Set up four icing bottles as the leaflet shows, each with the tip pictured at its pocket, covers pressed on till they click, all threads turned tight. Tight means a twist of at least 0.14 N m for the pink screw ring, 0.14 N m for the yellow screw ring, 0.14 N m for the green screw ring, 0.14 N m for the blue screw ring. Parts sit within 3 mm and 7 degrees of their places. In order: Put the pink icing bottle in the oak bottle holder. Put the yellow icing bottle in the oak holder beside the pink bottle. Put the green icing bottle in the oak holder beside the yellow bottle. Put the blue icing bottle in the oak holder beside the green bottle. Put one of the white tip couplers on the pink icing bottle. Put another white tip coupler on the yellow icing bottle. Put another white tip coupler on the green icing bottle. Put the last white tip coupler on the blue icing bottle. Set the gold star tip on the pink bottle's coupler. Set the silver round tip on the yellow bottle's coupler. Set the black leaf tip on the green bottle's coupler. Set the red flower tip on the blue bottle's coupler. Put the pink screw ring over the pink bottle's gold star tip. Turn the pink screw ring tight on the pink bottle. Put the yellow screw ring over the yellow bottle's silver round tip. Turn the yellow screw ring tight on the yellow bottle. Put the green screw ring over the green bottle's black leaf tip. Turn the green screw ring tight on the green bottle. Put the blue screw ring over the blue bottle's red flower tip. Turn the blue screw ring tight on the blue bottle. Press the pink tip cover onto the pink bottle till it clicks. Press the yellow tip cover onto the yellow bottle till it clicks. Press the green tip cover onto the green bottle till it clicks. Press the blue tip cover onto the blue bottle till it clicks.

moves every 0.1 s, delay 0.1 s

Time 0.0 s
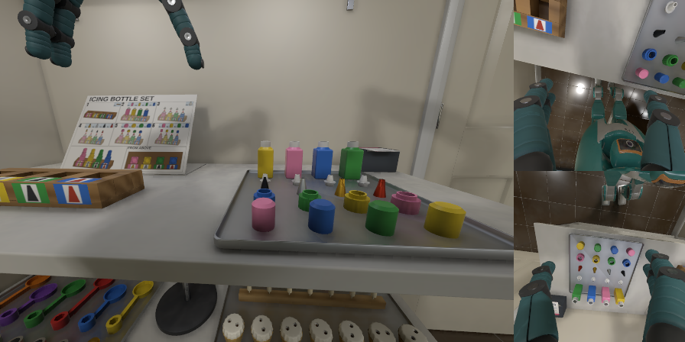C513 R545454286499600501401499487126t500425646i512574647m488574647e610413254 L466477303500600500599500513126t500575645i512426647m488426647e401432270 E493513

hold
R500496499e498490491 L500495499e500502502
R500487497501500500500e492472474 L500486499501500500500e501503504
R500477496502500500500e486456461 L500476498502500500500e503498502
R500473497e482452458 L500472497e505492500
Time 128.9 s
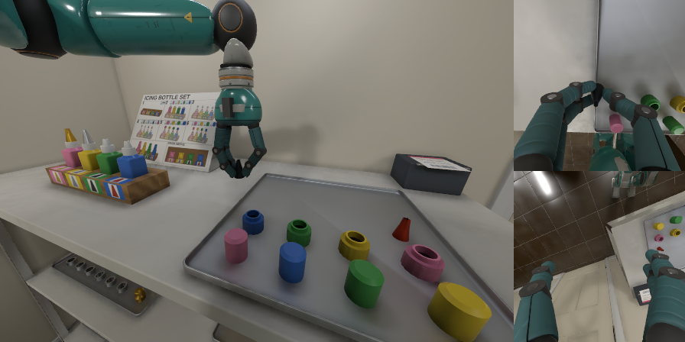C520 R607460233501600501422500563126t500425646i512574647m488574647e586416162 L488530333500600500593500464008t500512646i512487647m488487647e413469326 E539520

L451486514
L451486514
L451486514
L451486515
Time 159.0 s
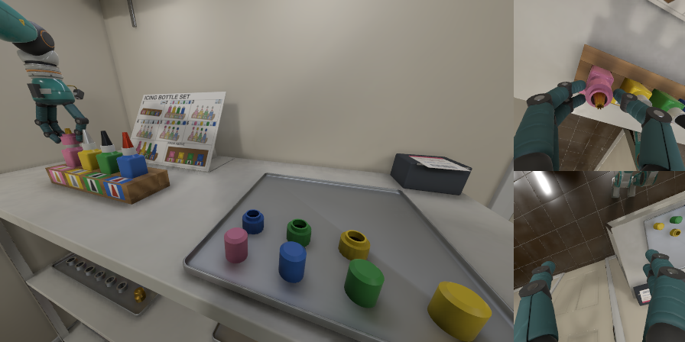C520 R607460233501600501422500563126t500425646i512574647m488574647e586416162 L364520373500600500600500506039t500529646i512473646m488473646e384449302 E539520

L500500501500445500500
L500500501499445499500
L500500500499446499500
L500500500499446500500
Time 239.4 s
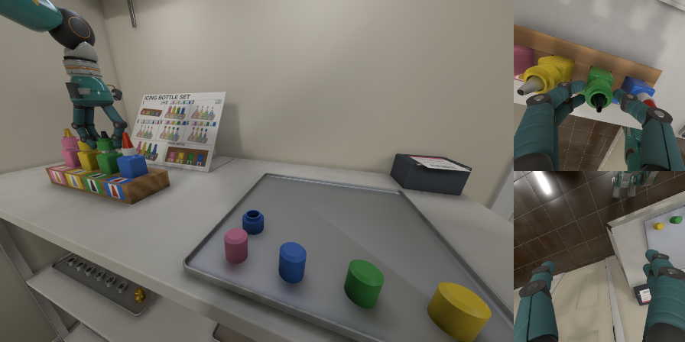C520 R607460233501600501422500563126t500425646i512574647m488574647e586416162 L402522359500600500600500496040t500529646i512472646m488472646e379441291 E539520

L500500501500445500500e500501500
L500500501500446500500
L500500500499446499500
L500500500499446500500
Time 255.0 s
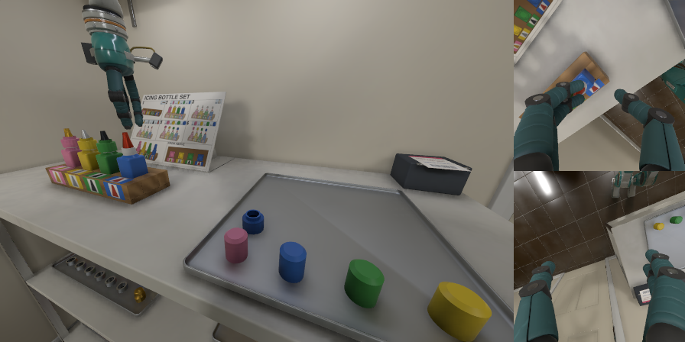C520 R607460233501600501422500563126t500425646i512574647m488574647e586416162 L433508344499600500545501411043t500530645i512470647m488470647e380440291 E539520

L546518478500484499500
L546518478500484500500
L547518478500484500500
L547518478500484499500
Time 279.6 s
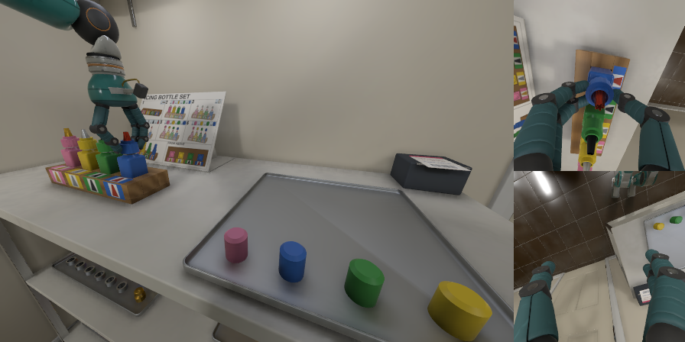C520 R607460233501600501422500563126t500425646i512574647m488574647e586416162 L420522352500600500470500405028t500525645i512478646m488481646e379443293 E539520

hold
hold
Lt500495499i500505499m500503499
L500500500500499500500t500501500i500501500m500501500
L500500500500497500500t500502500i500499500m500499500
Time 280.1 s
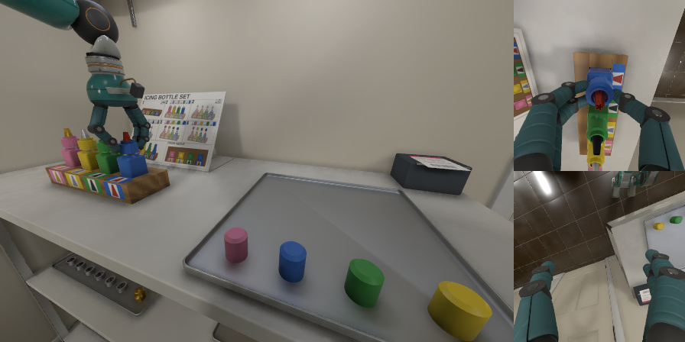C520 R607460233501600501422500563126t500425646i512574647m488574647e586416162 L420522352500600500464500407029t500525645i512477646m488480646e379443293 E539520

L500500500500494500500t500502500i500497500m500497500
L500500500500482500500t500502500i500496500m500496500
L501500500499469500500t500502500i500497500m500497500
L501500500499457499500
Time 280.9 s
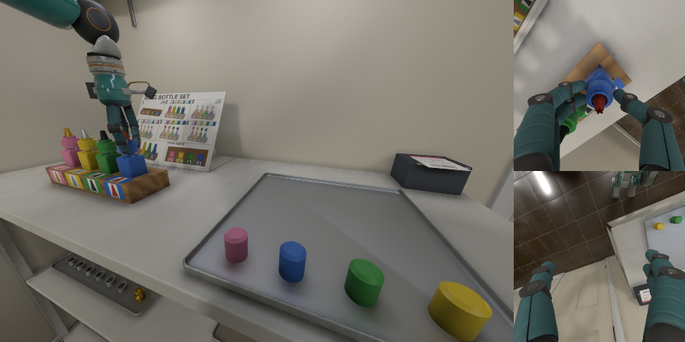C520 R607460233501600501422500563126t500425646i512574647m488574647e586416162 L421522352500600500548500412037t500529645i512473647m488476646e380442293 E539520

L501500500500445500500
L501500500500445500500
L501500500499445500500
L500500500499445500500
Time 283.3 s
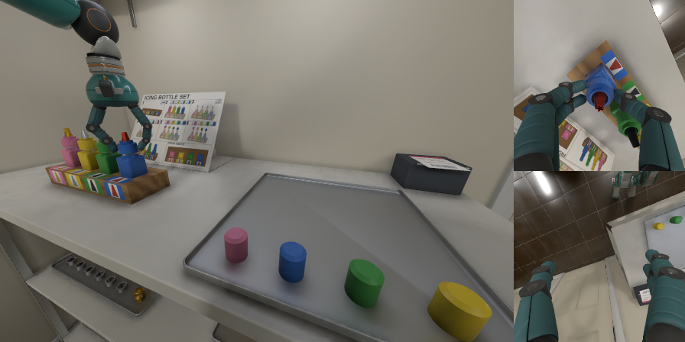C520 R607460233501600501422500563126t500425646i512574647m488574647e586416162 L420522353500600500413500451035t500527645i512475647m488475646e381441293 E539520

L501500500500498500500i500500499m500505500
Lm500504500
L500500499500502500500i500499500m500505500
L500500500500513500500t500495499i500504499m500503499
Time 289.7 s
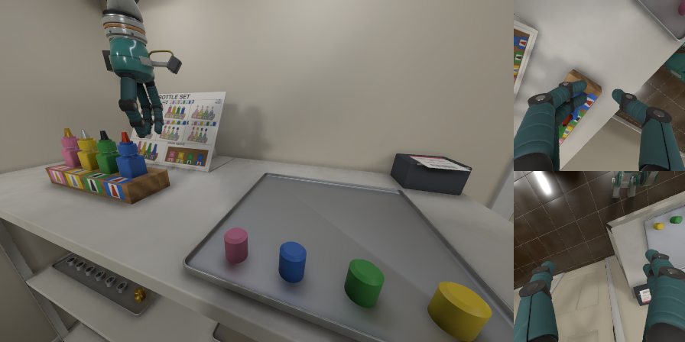C520 R607460233501600501422500563126t500425646i512574647m488574647e586416162 L444512339500600500521500402037t500528645i512473647m488473647e383444298 E539520

L537511480500481500500
L537510480500482500500
L537510480500482500500
L536510480500481500500e525511523
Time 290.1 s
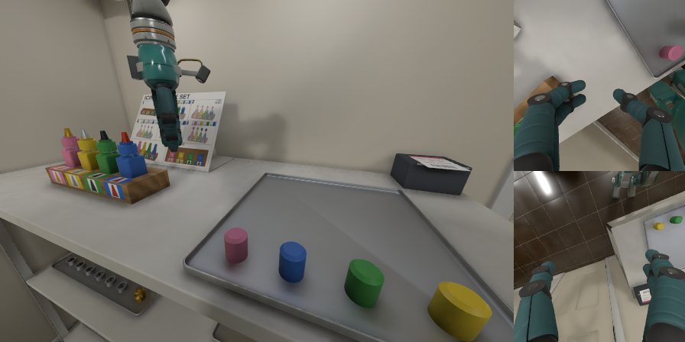C520 R607460233501600501422500563126t500425646i512574647m488574647e586416162 L461516331500600500547500412039t500529645i512472647m488472647e390449308 E539520

L535510479500481500500
L535510478500482499500
L534511476499482499500
L533510475499481500500
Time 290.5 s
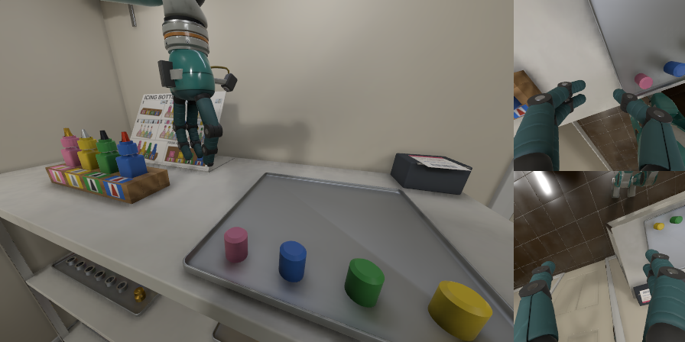C520 R607459233501600501423500563126t500425646i512574647m488574647e586416163 L477520322500600500569500428039t500529645i512472647m488472647e402454319 E539520

L529509474500482500500
L522508475500485500500
L514507479500488500500e519504508
L507505484500492499500
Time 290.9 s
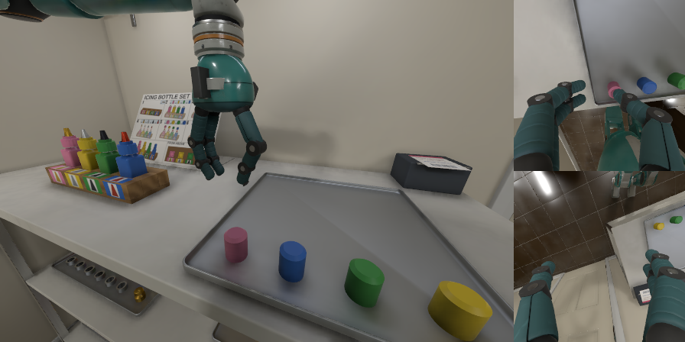C520 R607459233501600501423500563126t500425646i512574647m488574647e586416163 L489524311500600500585500448039t500529645i512472647m488472647e416459327 E539520

L503505485500493499500
L503510480500491500500
L503514480500491500500
L502514487
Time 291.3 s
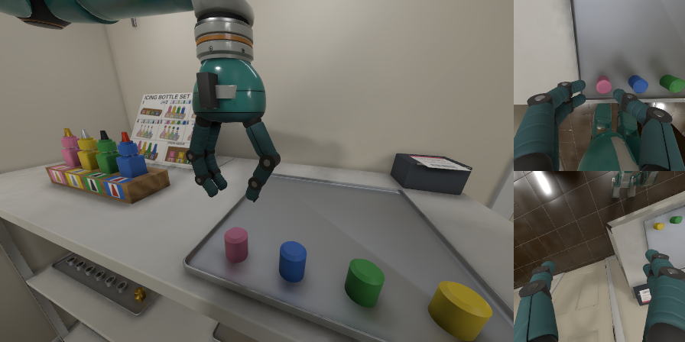C520 R607460233501600501422500563126t500425646i512574647m488574647e586416162 L491528302500600500592500460039t500529645i512472647m488472647e421461328 E539520

L501511494499499500500
L500508498
L500504500
L500502500
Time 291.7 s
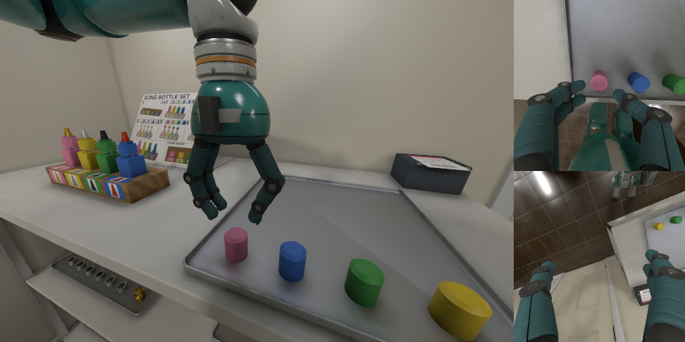C520 R607459234501600501423500563126t500425646i512574647m488574647e586416163 L492532299500600500593500463039t500529645i512472647m488472647e424464330 E539520

hold
hold
hold
L500511500
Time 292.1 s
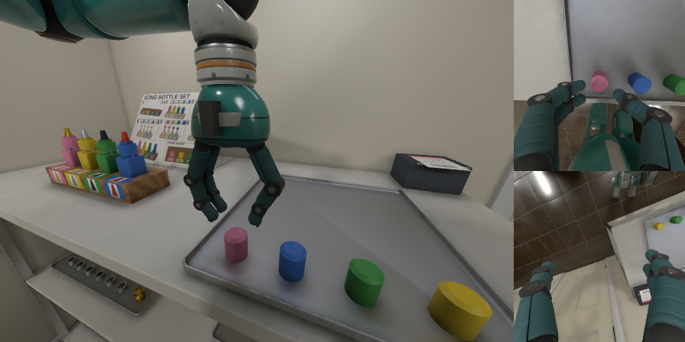C520 R607459233501600501423500563126t500425646i512574647m488574647e586416163 L492533299500600499593500463039t500529645i512472647m488472647e424464330 E539520

L501522500500499500500
L501526500
L501522500t500496500i500505500m500505500
L501513500t500495500i500506500
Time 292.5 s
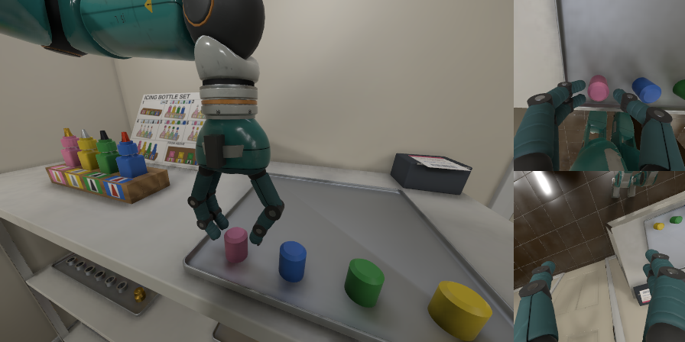C520 R607459234501600501423500563126t500425646i512574647m488574647e586416163 L492541299500600499593500464039t500529645i512472647m488472647e425469330 E539520

Lt500495500m500506500
Lt500495500i500506500m500506500
Lt500495500i500506500m500506500
Lt500499500i500506500m500506500
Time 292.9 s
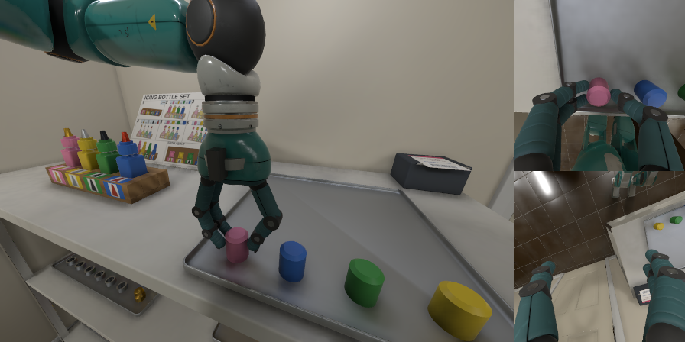C520 R607460233501600501422500563126t500425646i512574647m488574647e586416162 L492544298500600499593500464028t500523646i512478647m488479647e425471330 E539520

Lt500494498i500505498m500505498
Lt500482493i500513495m500513495
Lt500470486i500521491m500521491
L500498500t500468484i500523490m500523490
L499488500i500524489m500524489
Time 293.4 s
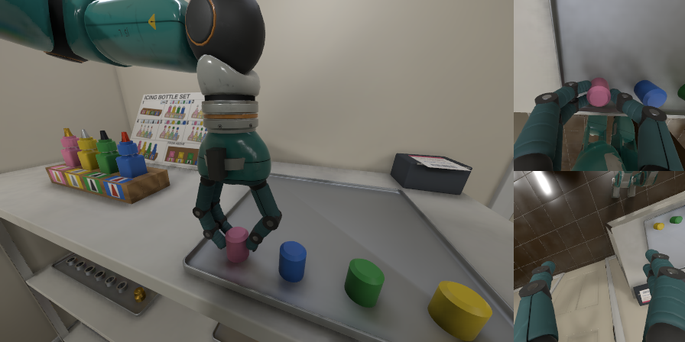C520 R607459233501600501423500563126t500425646i512574647m488574647e586416163 L492543299500600499593500464023t500521645i512481647m488481646e426471330 E539520

L499475500e498482498
L500460500
L500450500m500524490
L499446501
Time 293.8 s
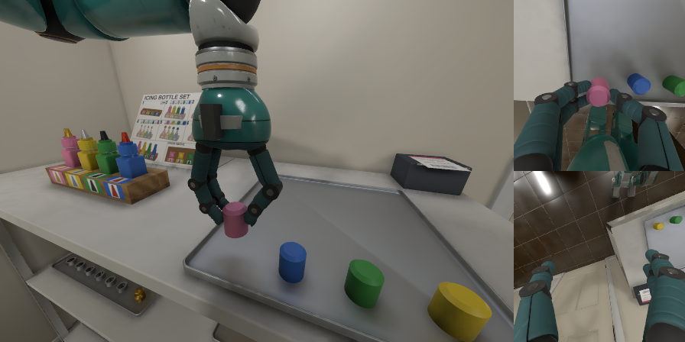C520 R607460233501600501422500563126t500425646i512574647m488574647e586416162 L492531299501600500593499464022t500521645i512481647m488481646e424465329 E539520

L497447505
L492457517500499500500
L487470527500498500500
L488484526500497501500
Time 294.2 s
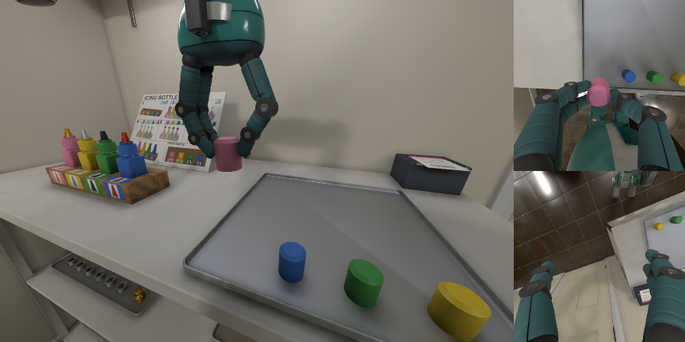C520 R607460233501600501422500563126t500425646i512574647m488574647e586416162 L490510304501600500594499465022t500521645i512481647m488481646e419454326 E539520

L490494521
L487498521500498500500
L481498525500497500500
L470497530500496500500
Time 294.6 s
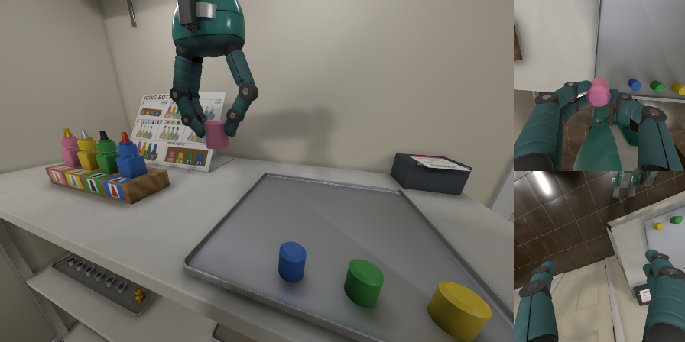C520 R607460233501600501422500563126t500425646i512574647m488574647e586416162 L484507314500600500595500469022t500521645i512481647m488481646e410452322 E539520

L461496532500495500500
L455496531501495500500
L453496528501495500500
L451496526500495500500
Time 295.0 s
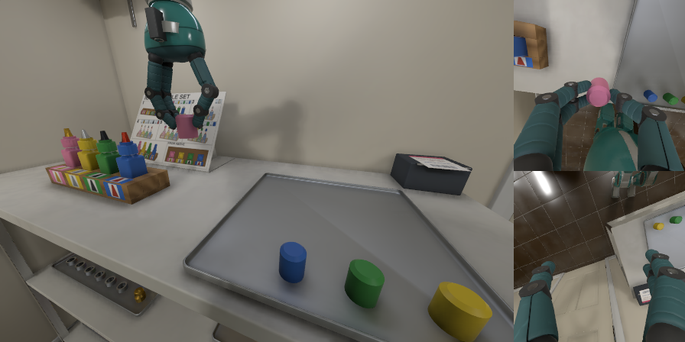C520 R607460233501600501422500563126t500425646i512574647m488574647e586416162 L466506327500600500597500476022t500521645i512481647m488481646e395449312 E539520

L450496524500495500500
L450496523500495501500
L450496523501495501500e482493473
L450497523501495500500e484496476
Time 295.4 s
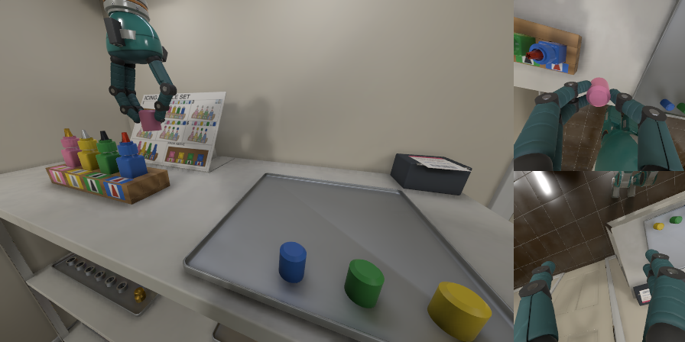C520 R607460233501600501422500563126t500425646i512574647m488574647e586416162 L444504338500600500599500483022t500521645i512481647m488481646e383444298 E539520

L450496523500495500500
L450496522500495500500
L450497522500495501500
L450496523501495501500
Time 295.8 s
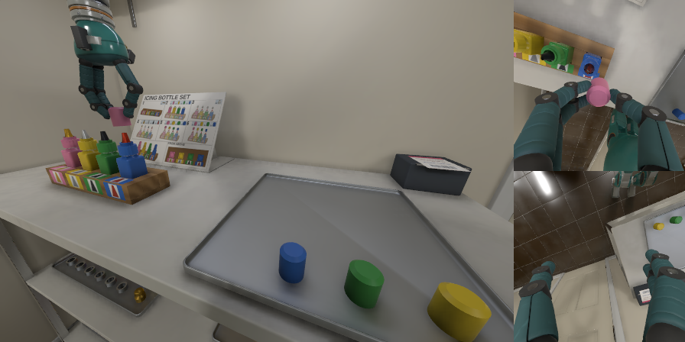C520 R607460233501600501422500563126t500425646i512574647m488574647e586416162 L422503348501600500600499491022t500521645i512481647m488481646e377442289 E539520

L450496523500495500500
L449496523500494500500
L450496523501495501500
L450496523501495501500
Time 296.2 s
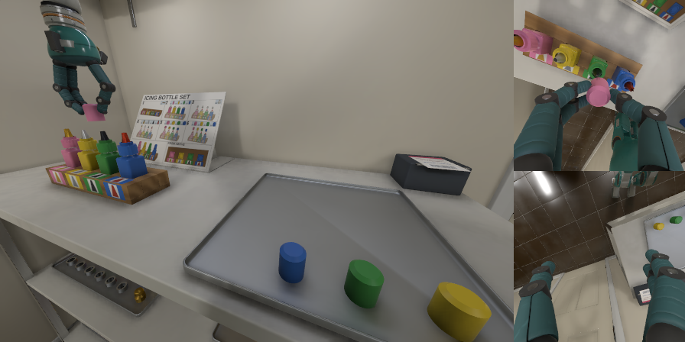C520 R607460233501600501422500563126t500425646i512574647m488574647e586416162 L400501358501600500600499499022t500521645i512481647m488481646e376441287 E539520

L450497523500495500500
L450499523500495500500
L451502523501495501500
L458505520501496501500
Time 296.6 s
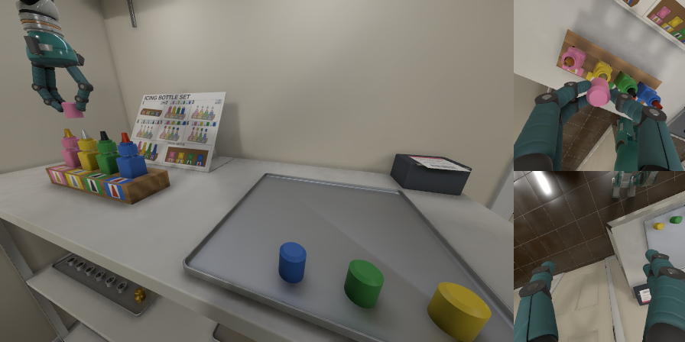C520 R607460233501600501422500563126t500425646i512574647m488574647e586416162 L378500368501600499600499507022t500521645i512481647m488481646e379443292 E539520

L468508515500497501500
L480508510500498501500
L490507506
L496506502
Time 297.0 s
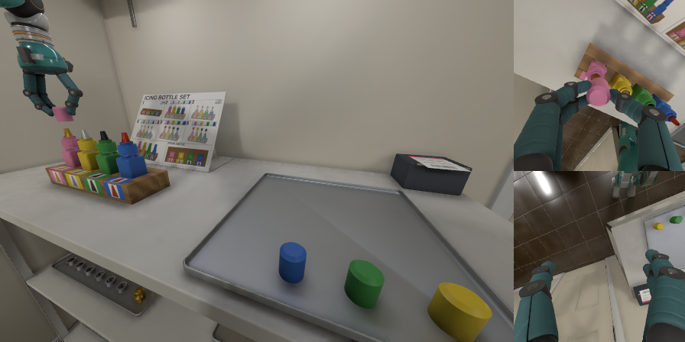C520 R607460233501600501422500563126t500425646i512574647m488574647e586416162 L365502373501600499599500511022t500521645i512481647m488481646e384447301 E539520

hold
L500501500
hold
L501501500
hold
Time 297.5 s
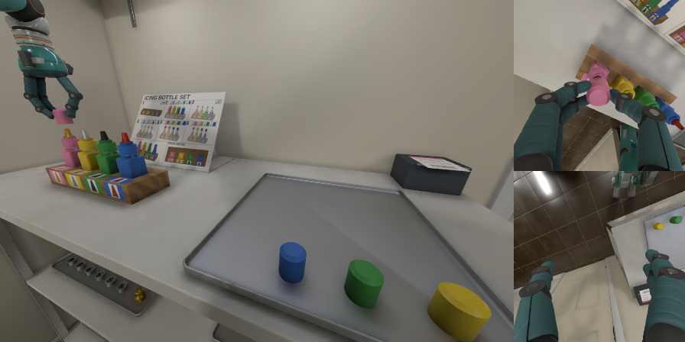C520 R607460233501600501422500563126t500425646i512574647m488574647e586416162 L365504374500600500599500510022t500521645i512481647m488481646e384448301 E539520

L500500500
hold
hold
L500505499500500501500
L499511498499500502500
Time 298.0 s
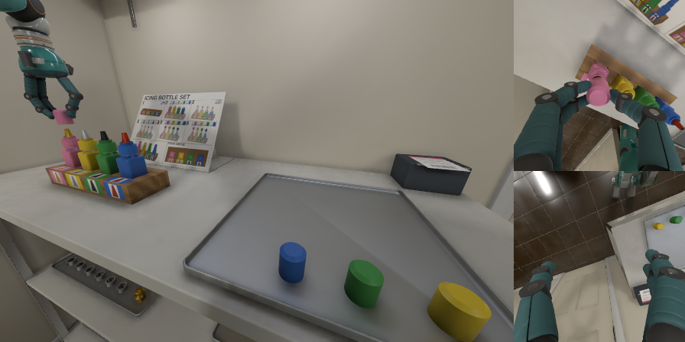C520 R607460233501600501422500563126t500425646i512574647m488574647e586416162 L365504374500600500599500511022t500521645i512481647m488481646e384448301 E539520

L499514499499500502500
L500515500500501501500
L500512500500504500500
L499508500500507500500
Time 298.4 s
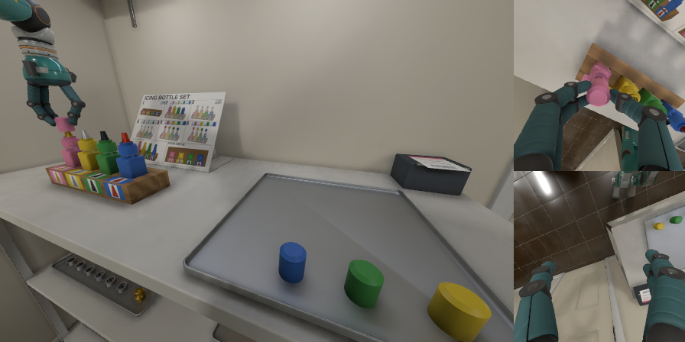C520 R607460233501600501422500563126t500425646i512574647m488574647e586416162 L364510373498600499599503510022t500521645i512481647m488481646e383448301 E539520

L500506500501512500500
L500505500501517500500
L500504500500518500500
L500504500500518500500
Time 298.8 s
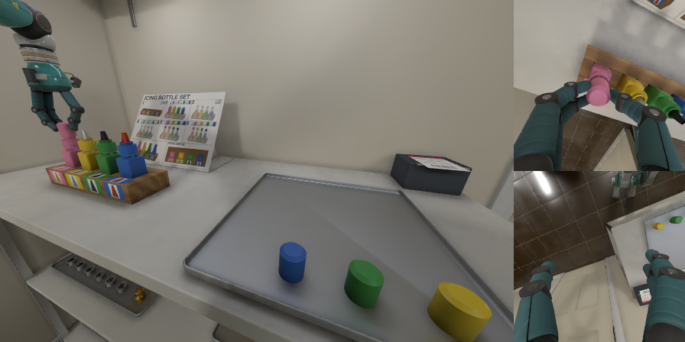C520 R607460233501600501422500563126t500425646i512574647m488574647e586416162 L364512373498600500600502492022t500521645i512481647m488481646e383448300 E539520

L500505500500517500500t500471486i500525489
L500504500501515500500
L500503500500510500500
hold
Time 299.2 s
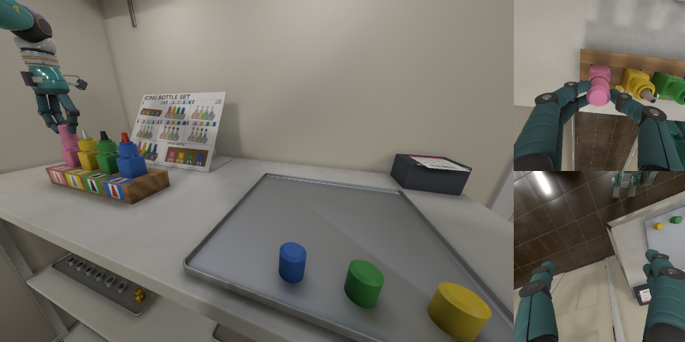C520 R607460233501600501422500563126t500425646i512574647m488574647e586416162 L364514373498600501595502467022t500521645i512481647m488481646e383448300 E539520

L500502500500500500500
hold
hold
L500505500
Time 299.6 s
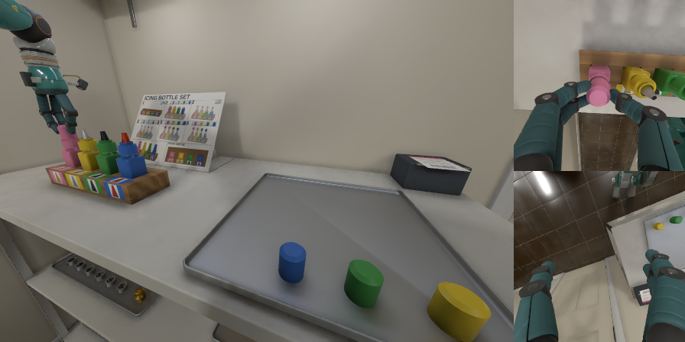C520 R607460233501600501422500563126t500425646i512574647m488574647e586416162 L364514373498600501593503464022t500521645i512481647m488481646e383448300 E539520

L500508500
L500510500
L500512501
L500512501
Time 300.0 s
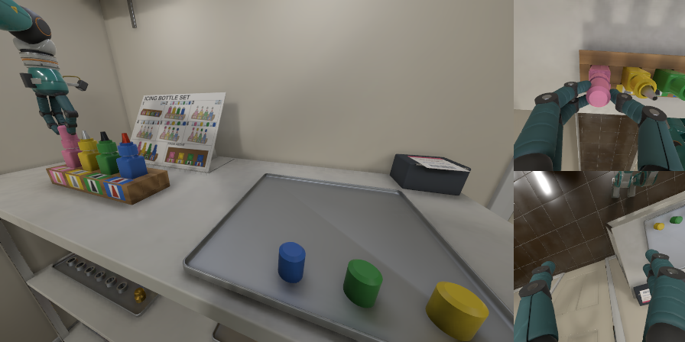C520 R607460233501600501422500563126t500425646i512574647m488574647e586416163 L364515373498600502593503464022t500521644i512481646m488481646e382448300 E539520

hold
L500506501
L500500501
L500497501
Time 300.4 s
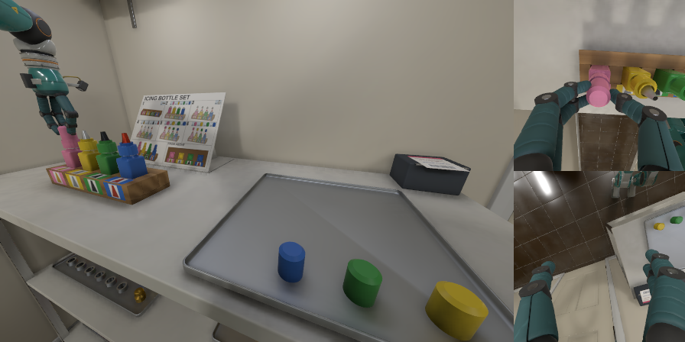C520 R607461233500600501422500563126t500425646i512574647m488574647e586416163 L364515373498600501593503464022t500521644i512481646m488482646e382448300 E539520

L500495500
L500495499
L500496500
L500498500
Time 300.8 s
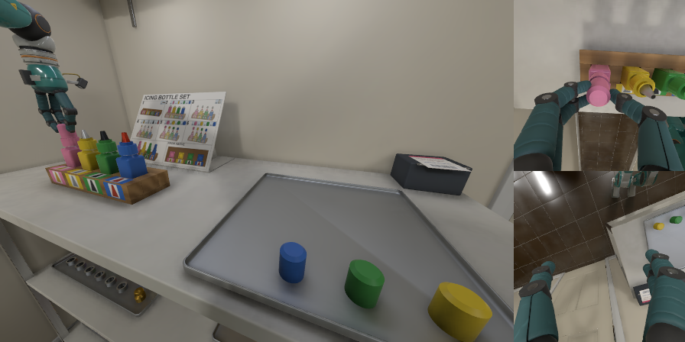C520 R607460233501600501422500563126t500425646i512574647m488574647e586416162 L364513373498600501593502464022t500521645i512481646m488481646e383447300 E539520

hold
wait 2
L500501500
L500503500
L500504500
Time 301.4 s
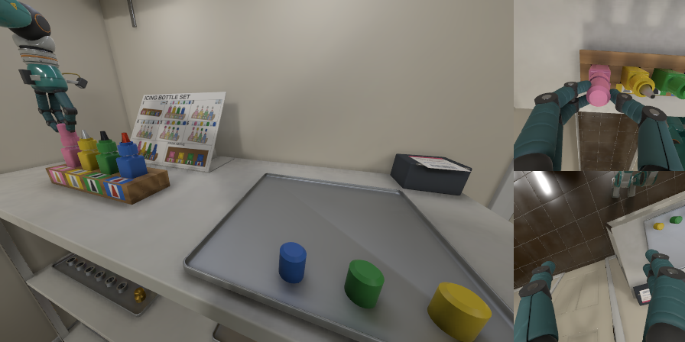C520 R607460233501600501422500563126t500425646i512574647m488574647e586416162 L364513373498600501594502465022t500521645i512481646m488481646e383448300 E539520

Lt500477490i500519493m500518493
L500501500t500492497i500507498m500506498
Lt500501500i500499500m500499500
Lt500502500i500498500m500498500
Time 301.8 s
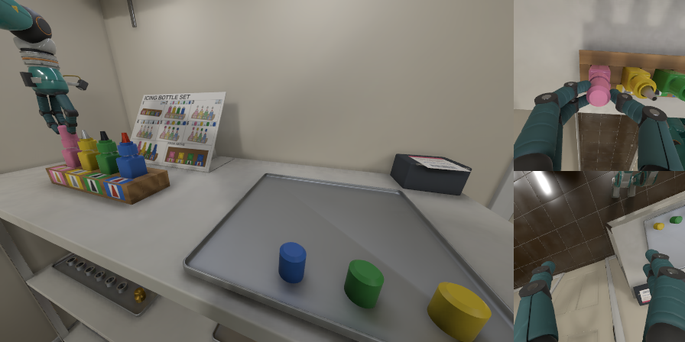C520 R607460233501600501422500563126t500425646i512574647m488574647e586416162 L364514373498600501594502465024t500522645i512480647m488481646e383448300 E539520

Lt500503500i500497500m500497500
Lt500503500i500496500m500496500
Lt500506500i500493500m500492500
Lm500494500
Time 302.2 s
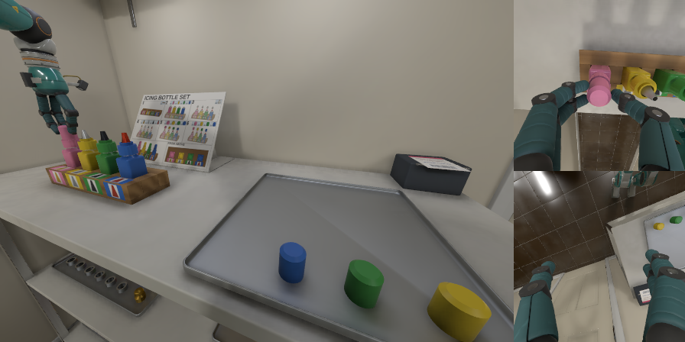C520 R607460233501600501422500563126t500425646i512574647m488574647e586416162 L364514373498600501594502465031t500525645i512477647m488477646e383448300 E539520

Lt500503501i500496500
L500498500
L500488500499500499500
L500476500499500498500
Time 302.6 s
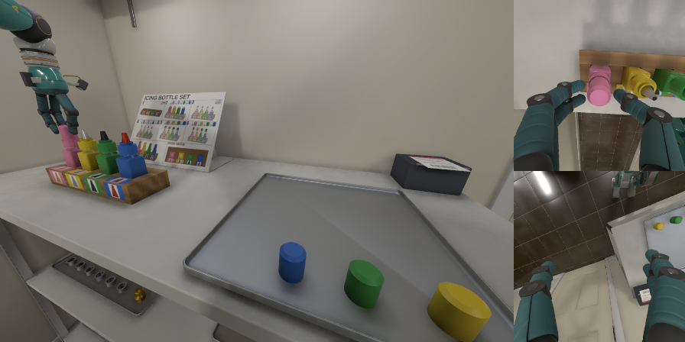C520 R607460233501600501422500563126t500425646i512574647m488574647e586416162 L364514373498600500594502465040t500529646i512472647m488472647e383448300 E539520

L504467498
L511464494
L525472488
L538484482
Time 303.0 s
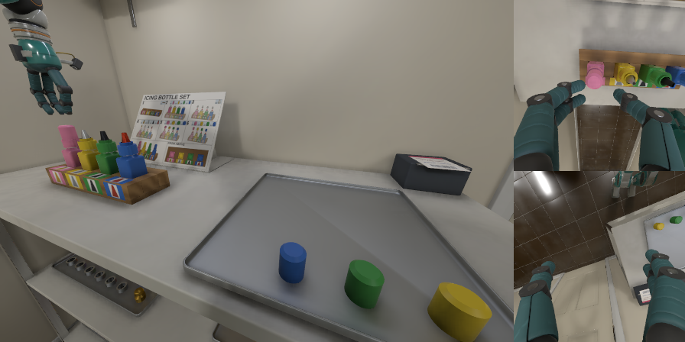C520 R607460233501600501422500563126t500425646i512574647m488574647e586416162 L368500371499600500594501465040t500529646i512472647m488472647e382446299 E539520

L546495479
L549503478
L549508477499500499500e493495485
L548510478
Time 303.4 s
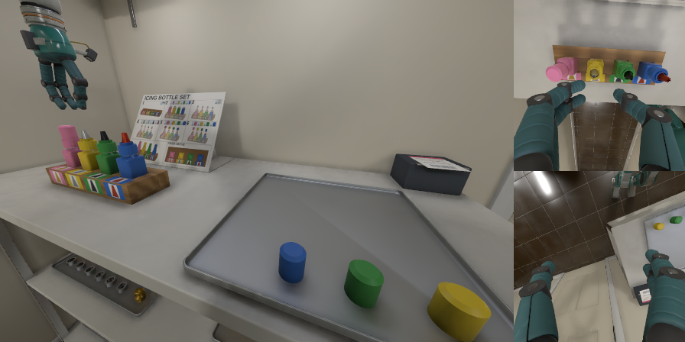C520 R607460233501600501422500563126t500425646i512574647m488574647e586416162 L388498362499600500594501465040t500529646i512472647m488472647e378440289 E539520

L548510478
L548511477
L548510478
L548510478
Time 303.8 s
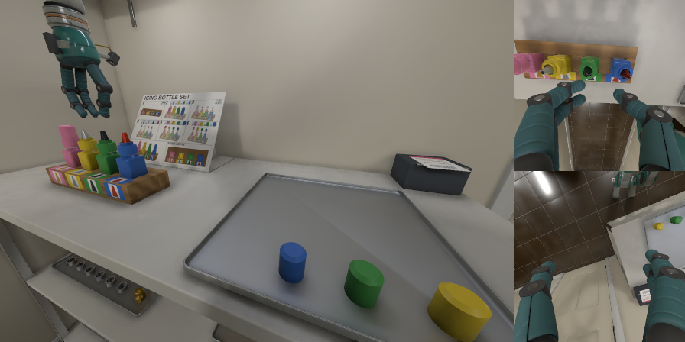C520 R607460233501600501422500563126t500425646i512574647m488574647e586416162 L409503353499600500594501465040t500529646i512472647m488472647e377438285 E539520

L548511478
L548511479
L548510479
L548510478
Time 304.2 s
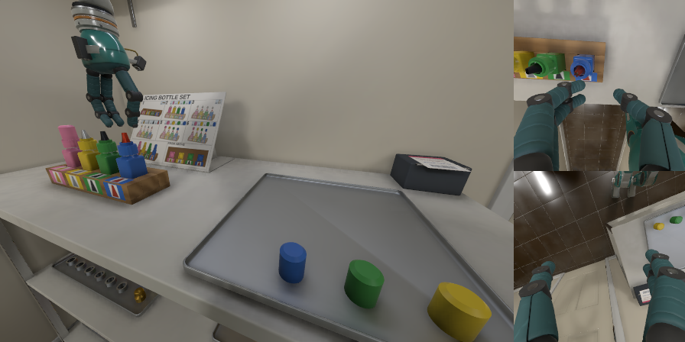C520 R607460233501600501422500563126t500425646i512574647m488574647e586416162 L430507343500600500594500465040t500529646i512472647m488472647e378439288 E539520

L548510478
L547510478
L547510478
L548510478
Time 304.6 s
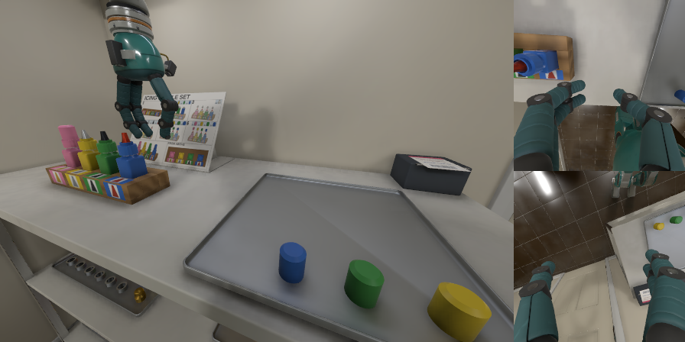C520 R607460233501600501422500563126t500425646i512574647m488574647e586416162 L451512333500600500594500465040t500529646i512472647m488472647e383443298 E539520

L548510477500500500500
L547510477e534519535
L546510476e538517532
L546510475e542518530
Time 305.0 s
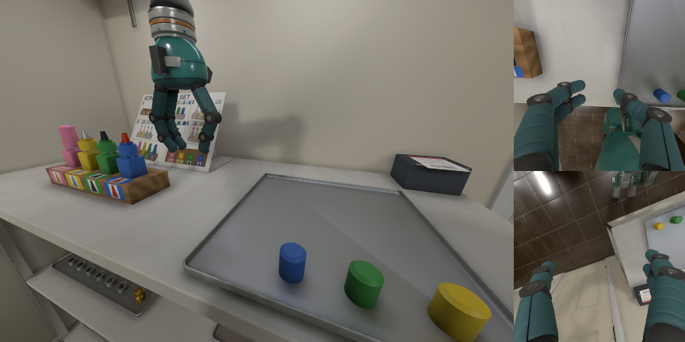C520 R607460233501600501422500563126t500425646i512574647m488574647e586416162 L472516323500600500593500464040t500529646i512472647m488472647e396453314 E539520

L546511474499500500500e547519528
L546509475
L545510474
L545511473
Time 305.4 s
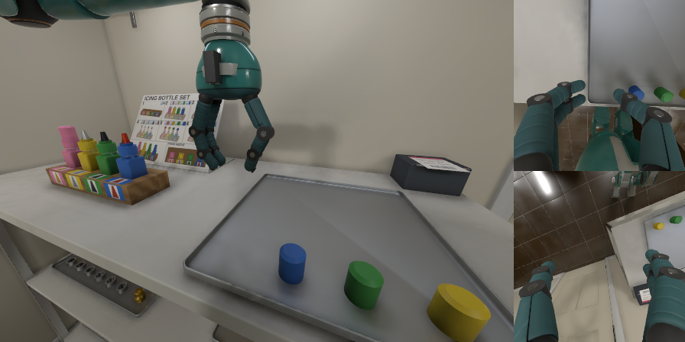C520 R607460233501600501422500563126t500425646i512574647m488574647e586416162 L492521312500600500593500464040t500529646i512472647m488472647e416461326 E539520

L545510473
L545510472
L545510471
L545510472
